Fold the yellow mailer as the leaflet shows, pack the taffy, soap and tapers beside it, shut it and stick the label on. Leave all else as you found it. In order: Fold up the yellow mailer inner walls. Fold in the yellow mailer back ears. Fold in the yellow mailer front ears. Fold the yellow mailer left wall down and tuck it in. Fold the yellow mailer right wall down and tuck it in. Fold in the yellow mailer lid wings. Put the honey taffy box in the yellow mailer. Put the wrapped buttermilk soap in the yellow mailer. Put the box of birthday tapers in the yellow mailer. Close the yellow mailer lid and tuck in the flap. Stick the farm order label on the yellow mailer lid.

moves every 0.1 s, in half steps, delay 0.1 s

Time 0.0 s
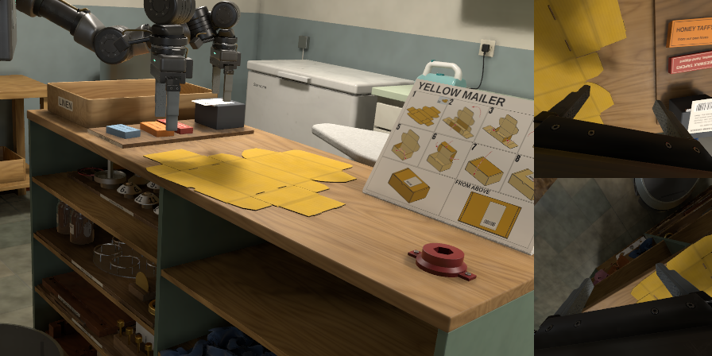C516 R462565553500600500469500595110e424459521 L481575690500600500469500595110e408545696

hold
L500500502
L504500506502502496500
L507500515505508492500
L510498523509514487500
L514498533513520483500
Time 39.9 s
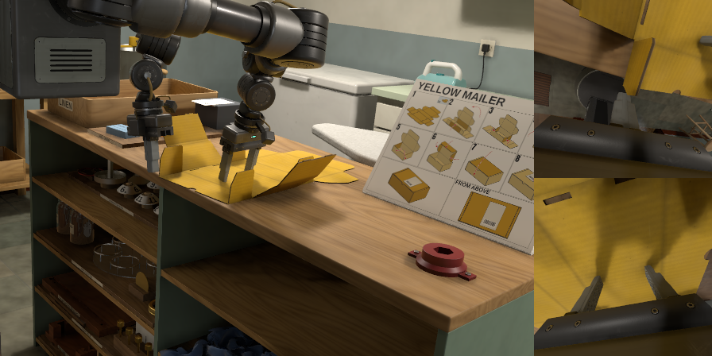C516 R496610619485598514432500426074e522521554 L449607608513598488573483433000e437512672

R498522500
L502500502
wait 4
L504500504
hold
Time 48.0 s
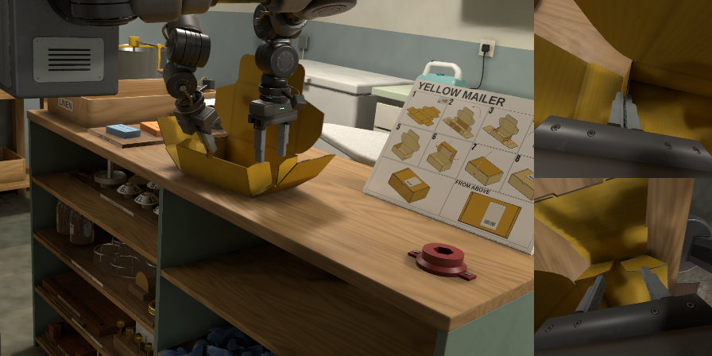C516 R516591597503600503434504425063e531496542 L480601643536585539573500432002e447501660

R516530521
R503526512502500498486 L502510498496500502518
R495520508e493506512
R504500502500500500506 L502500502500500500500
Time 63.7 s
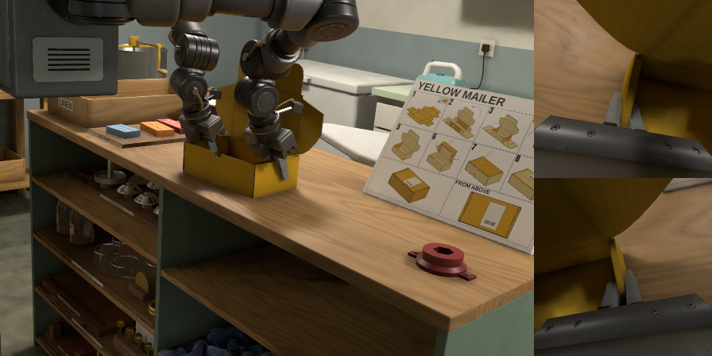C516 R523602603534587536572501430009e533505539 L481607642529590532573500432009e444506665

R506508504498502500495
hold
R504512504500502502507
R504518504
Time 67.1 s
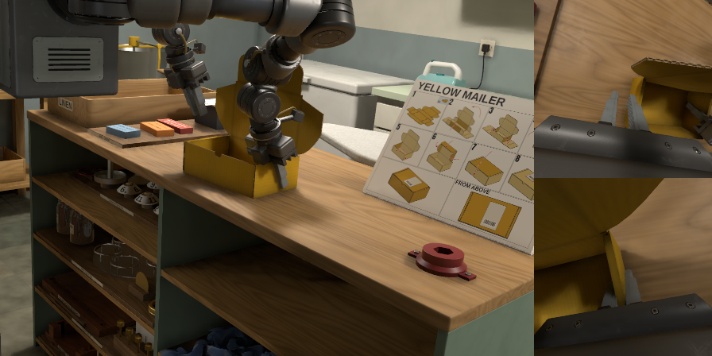C516 R523607603531590531571500430009e532508540 L470579654536592512570481431018e417485686

R508520507 L503484574462506497500
R508520507 L531490572462506495494
L558494562462506495500
L573498539466506496500e514522499
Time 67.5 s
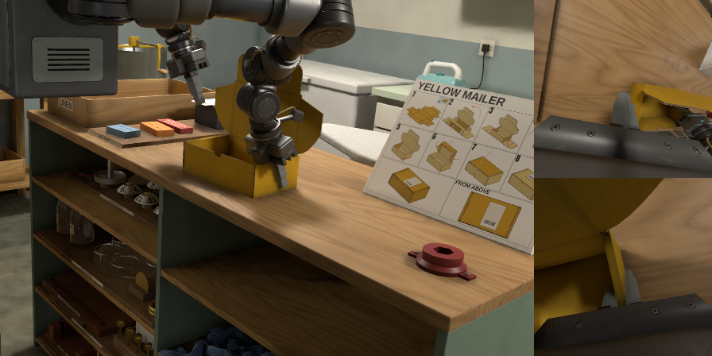C516 R523607603531590531571500430009e532508540 L471576668539591487566462435000e391491698

L586504498478504498500e555514488
L583508460490502499500e574508479
L544508443500498496500
L498506448509494493500
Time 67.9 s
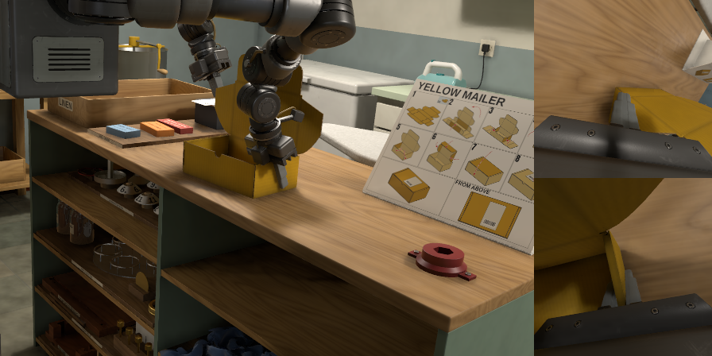C516 R523607603530590531571500430009e532508540 L486576664540588474564453439000e401494696

L467504453515490487500
L467502453519486483500
L480502450519484481500
L494502447521484482500
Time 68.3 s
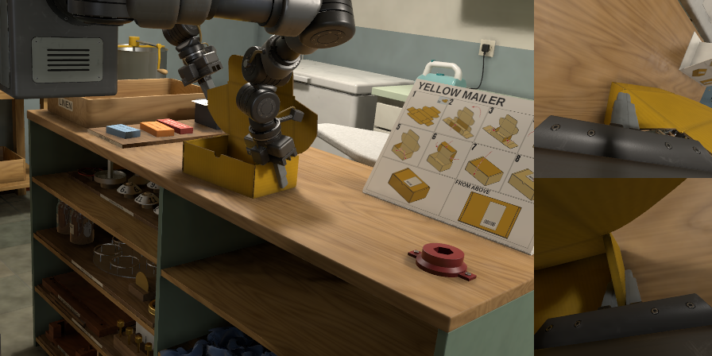C516 R522607603531590532572500431009e532508540 L480576655551585488564453439000e398495697

L506504444522486480500
L516504443522486480500
L526502446519486481500e595496457
L536502450515488485500e606484446
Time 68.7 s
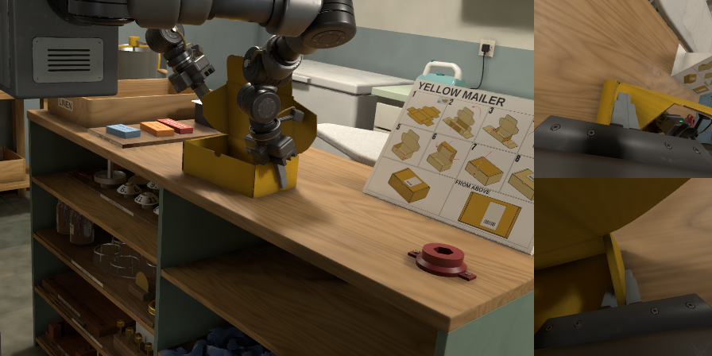C516 R522607603530590532572500431009e532508540 L481576646561579504564453439000e405496694

L545502457509494491500e586488450
L553502466
L558502478500500500500
L561502490
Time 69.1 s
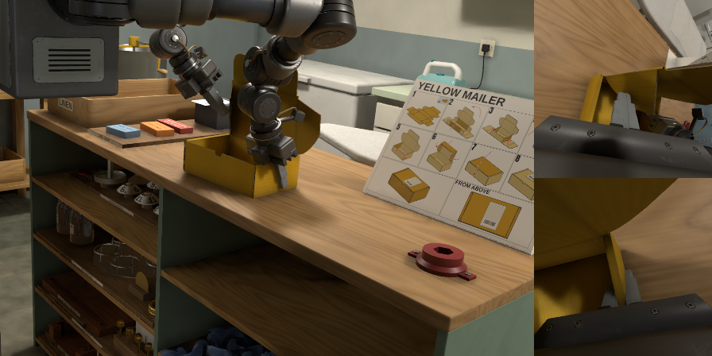C516 R523607603530590531571500430009e532508540 L488576639565575511564453439000e422494685

L560502502
L555504512
L547504521
L538504525
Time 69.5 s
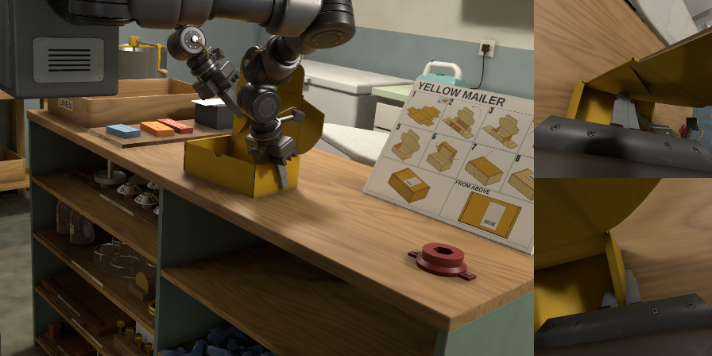C516 R523607603531590530571500429009e532508541 L499576639565575511564453439000e426495682

L525502520
hold
hold
hold
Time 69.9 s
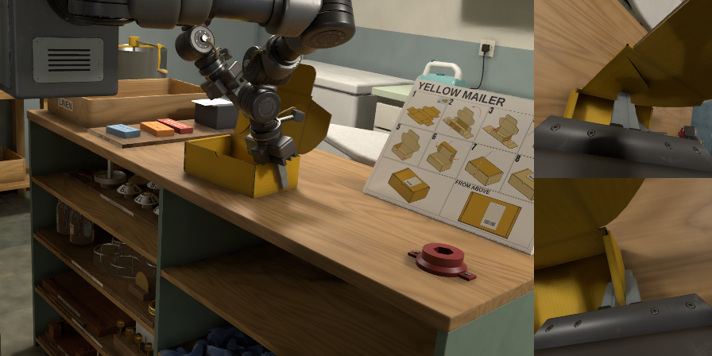C516 R523607603531590530571500429009e532508541 L502576641565575511564453439000e426496682

L480504474501502510500
L458506447501504520500e543464461
L447506432502506530500
R506520506511500493527 L448510438503506536500
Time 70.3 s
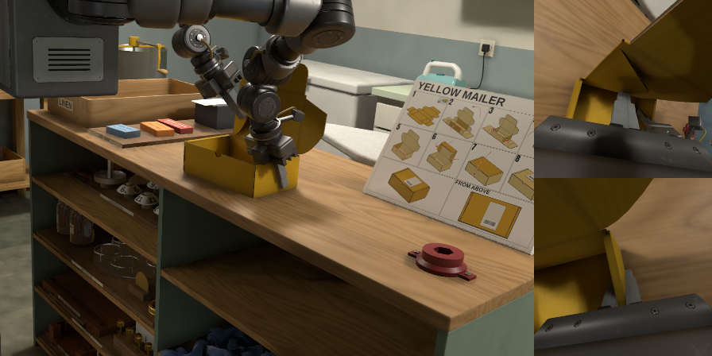C516 R523607603531590531571500430009e532508540 L496576634557581510567460438000e432491677

L450520444503506542500
L453532450503506544500
L465550463501506544500
L478564478501506542500
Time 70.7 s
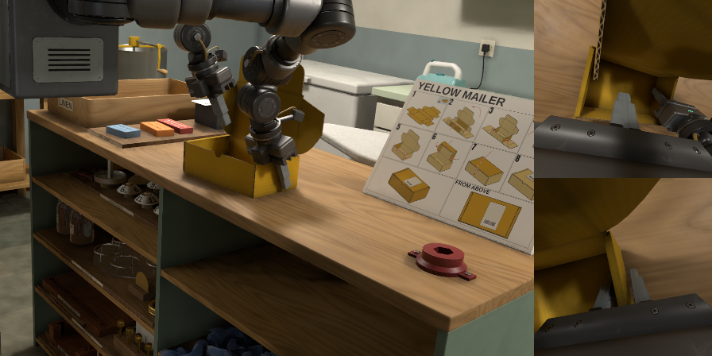C516 R523607603531590532571500430036e532508540 L486582624534594510573481434000e441488666

L485576491501506542500
R508520505 L490580495501506538500
R511506509507500492500e500502502 L494596498502504526500e531560464
R513486511507498492500e500488500 L500604498e520570475
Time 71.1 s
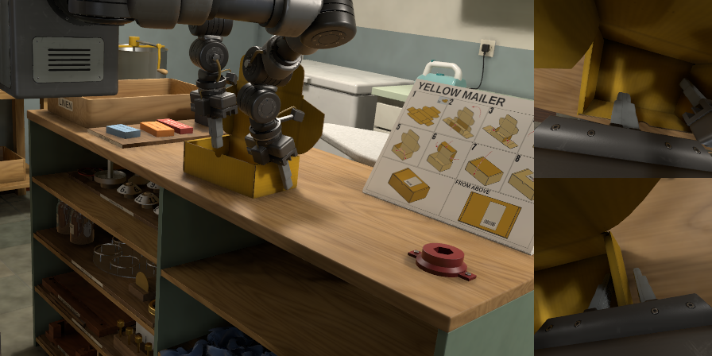C516 R523607603531590532571501430036e532508540 L484595622512599510573498432000e447495661

R506452506e502462496 L502586502e511560489
R491416489506498496500e507436486 L500552502e500538496
R488392477 L498526500
R496396468502500500500 L496518498
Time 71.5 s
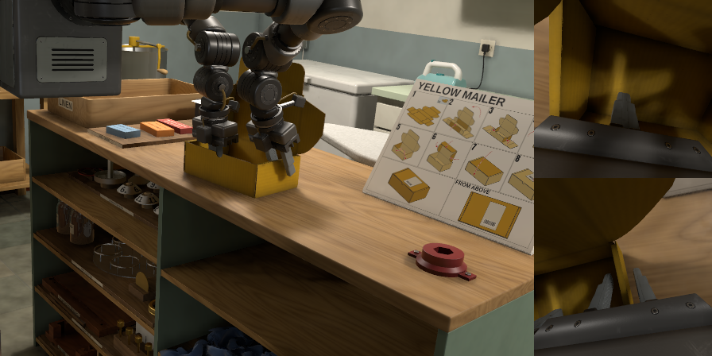C516 R523593602533588535573501431036e533497538 L484610623509599510573500431000e449507657

R525422464499498512500 L500516498
R553450464500496528494 L500522498
R573470463501494536500 L498522498498500502500
R577478464503494540482
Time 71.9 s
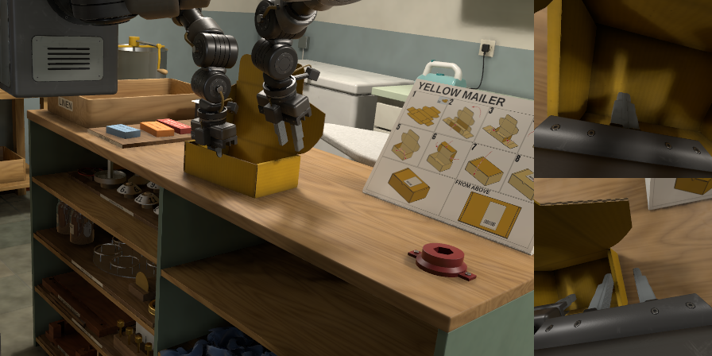C516 R528581596523591536573509432031e536490526 L484610623510599511573500431000e449507657

R577480468503494538500
R576480479503494538490
R576484504501492538500
R572488531501492538494
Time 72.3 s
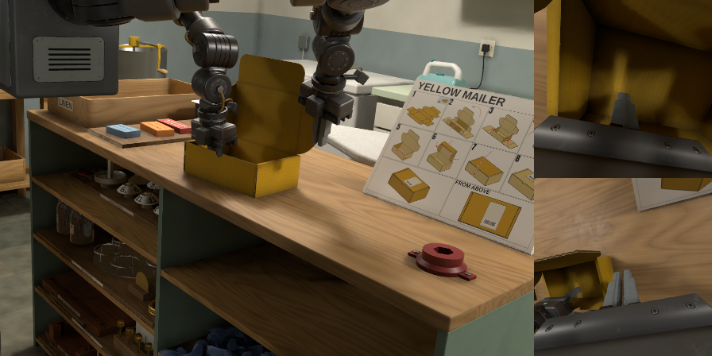C516 R542577590497592538571529436006e539491507 L484610623510599510573500431000e449507657

R556494560501494538500
R534496577502496534500
R496502586502498522500
R460506579
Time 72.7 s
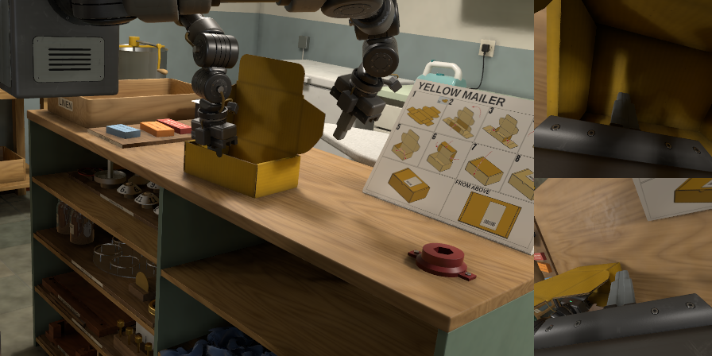C516 R552576601474588539564546439000e538494520 L484610623510599510573500431000e449507657

R445508538502502498500e500504504
R450504492507506492500e512498447
R458502465513510487500
R457500463519514483500
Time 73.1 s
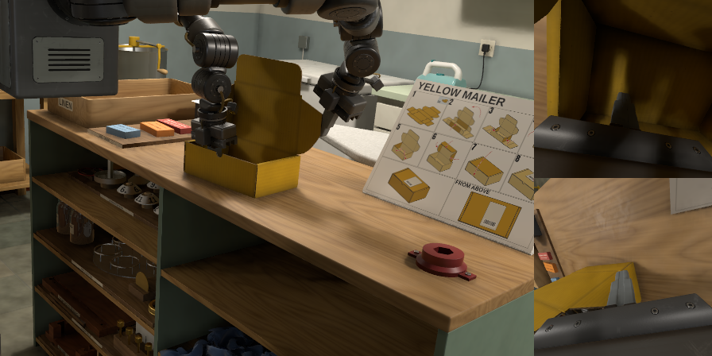C516 R542577607476588542564547439000e537496523 L484610623510599510573500431000e449507657

R452500474521516482500
R449500488521516482500
R444500502521514482500
R445500510522514480500
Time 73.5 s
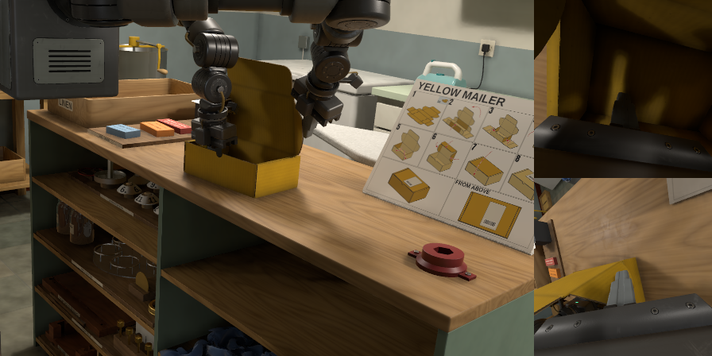C516 R531576602494582557564547439000e540500504 L484610623510599510573500431000e449507657

R446500520521514482500
R452500529517512485500 L500522498
R455502539511506493500
R464502550
